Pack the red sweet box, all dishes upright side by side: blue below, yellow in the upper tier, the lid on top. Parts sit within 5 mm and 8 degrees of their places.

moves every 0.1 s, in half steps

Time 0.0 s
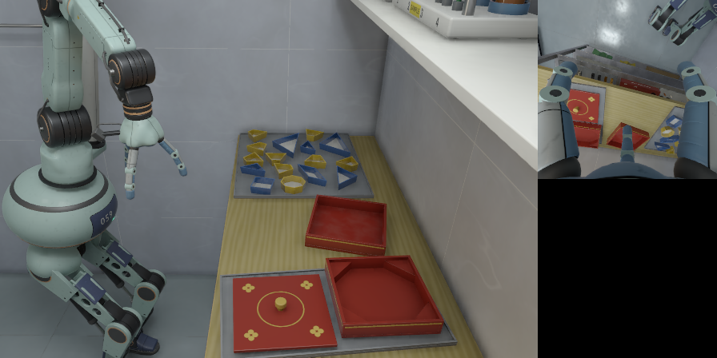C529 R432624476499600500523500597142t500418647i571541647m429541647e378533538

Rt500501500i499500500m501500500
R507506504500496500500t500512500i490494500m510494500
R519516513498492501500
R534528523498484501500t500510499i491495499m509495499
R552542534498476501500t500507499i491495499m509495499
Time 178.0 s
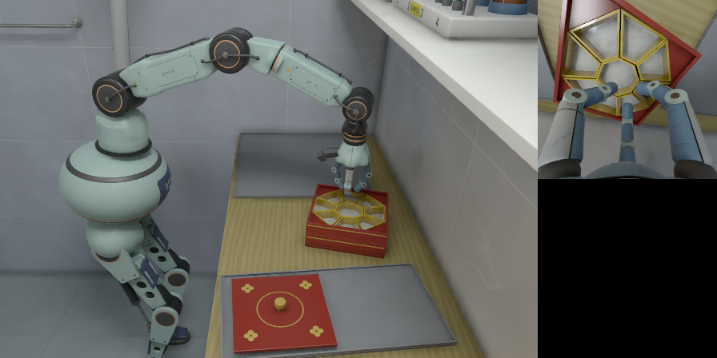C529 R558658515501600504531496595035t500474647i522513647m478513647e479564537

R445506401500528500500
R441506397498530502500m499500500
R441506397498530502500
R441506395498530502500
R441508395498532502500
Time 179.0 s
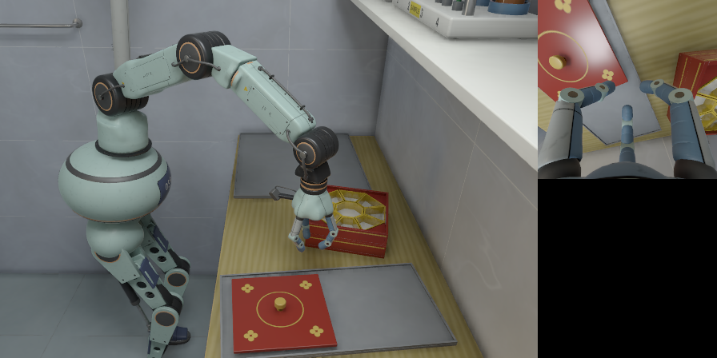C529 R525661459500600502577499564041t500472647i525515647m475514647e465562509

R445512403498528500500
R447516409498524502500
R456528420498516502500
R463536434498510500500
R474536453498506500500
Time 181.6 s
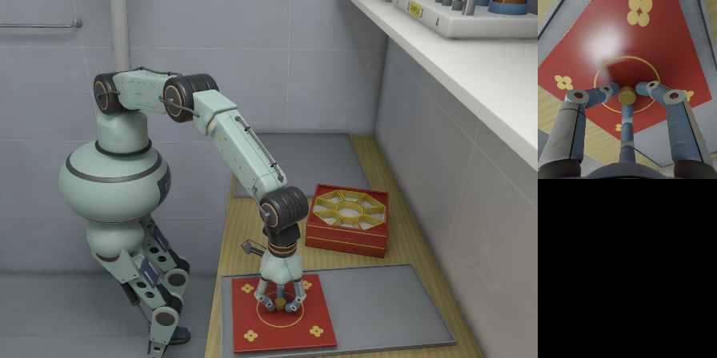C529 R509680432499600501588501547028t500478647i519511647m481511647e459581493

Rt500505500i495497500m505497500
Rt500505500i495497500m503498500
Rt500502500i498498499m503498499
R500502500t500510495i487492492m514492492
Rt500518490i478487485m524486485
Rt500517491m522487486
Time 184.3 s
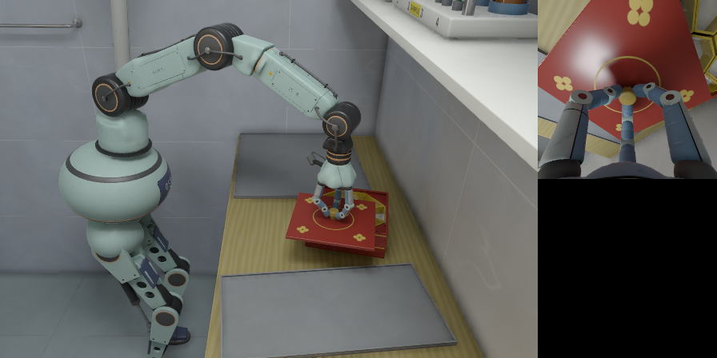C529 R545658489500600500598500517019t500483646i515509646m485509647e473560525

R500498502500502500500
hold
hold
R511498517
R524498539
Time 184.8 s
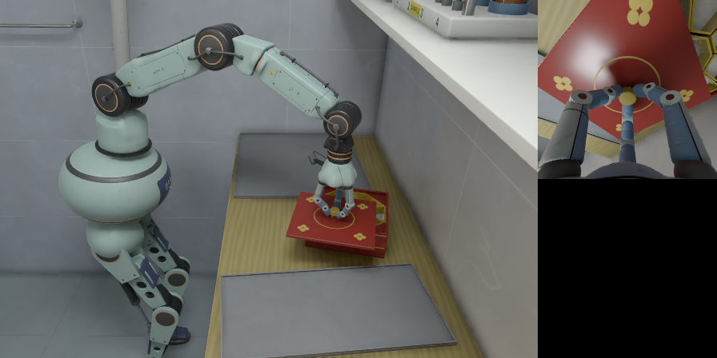C529 R546658491500600500599500517019t500483646i515509646m485509647e474560526

R533500554
R535500560
R537498562500500498500
R537498564
R535502560
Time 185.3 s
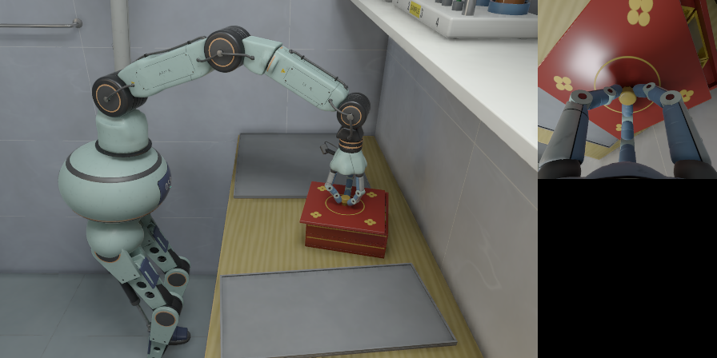C529 R556658507501600499599499517019t500483646i515509646m485509647e478564534

R529508551502500500500
R518512531
R507516510
R500516500
R500512500
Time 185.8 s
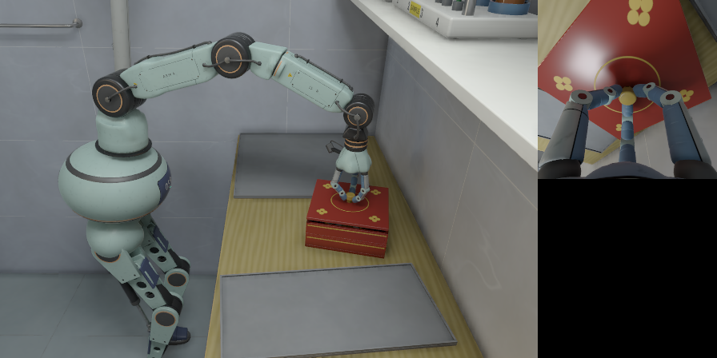C529 R560661514500600500599500517019t500483646i515509646m485509647e481568537

R500510500
R500510500
hold
R498502500
hold
hold
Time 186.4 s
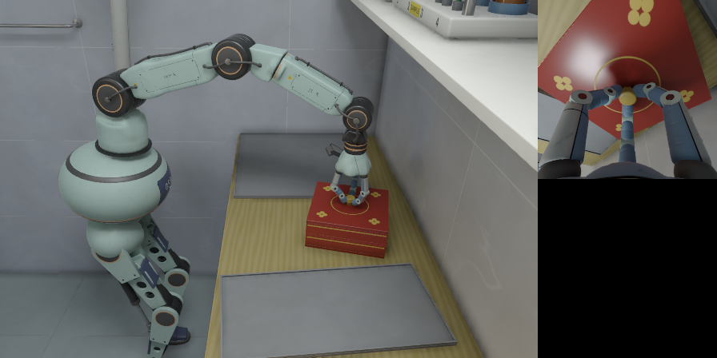C529 R560663514501600500599499517018t500484646i515509646m485509647e481569537

R500498500
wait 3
R500500500t500513494i482489489m519489489
R500502500t500502499i497498499m504498499
R498504500t500498500i501501500m499501500
Rt500497500i503502500m497502500
Rt500492500i507504500m493504500
R500502500t500489500i509505499m491505499
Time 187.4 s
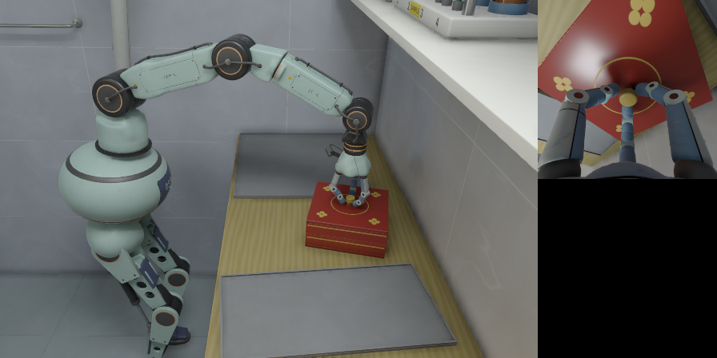C529 R560664514501600500599499517031t500477646i520512647m480512647e481569537

Rt500493500i507503499
Ri504501500m497502500
R500492500m499500500
R500468500
R496442500
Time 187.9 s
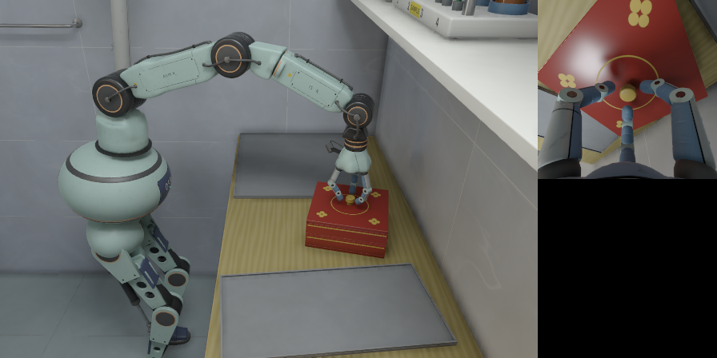C529 R560659514501600500599499517042t500472646i525514647m475515646e481568537

R488424501i499500500
R468420500
R442424499
R418434498
R406446499
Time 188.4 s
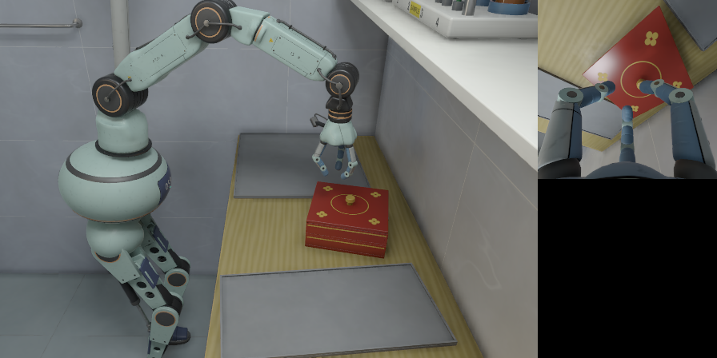C529 R546640514501600500599499517041t500472646i525514646m475515646e470547539

R410458499
R430470500
R456482498
R482492499
hold
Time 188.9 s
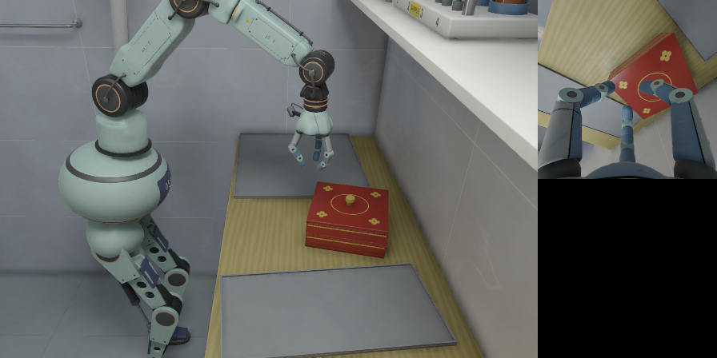C529 R532634514501600500599499517041t500472646i525514646m475515646e457533541

hold
hold
hold
hold
hold
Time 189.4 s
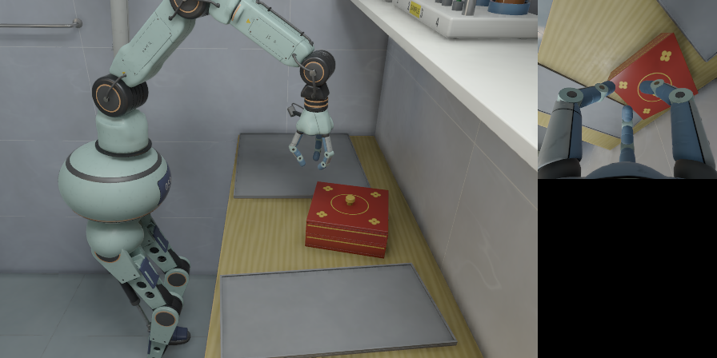C529 R532634514501600500599499517041t500472646i525514646m475515646e458533541

hold
hold
hold
hold
hold
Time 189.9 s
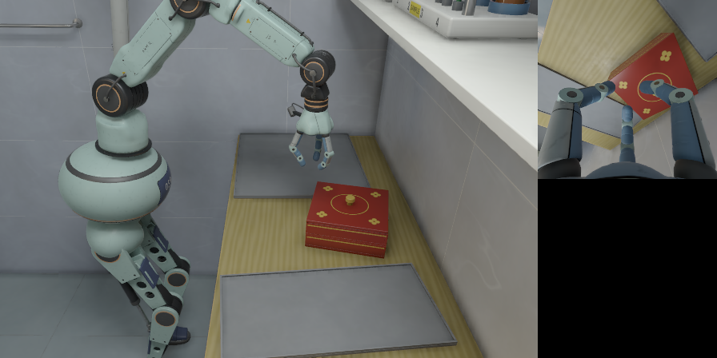C529 R532634514501600500599499517041t500472646i525514646m475515646e458533541

done
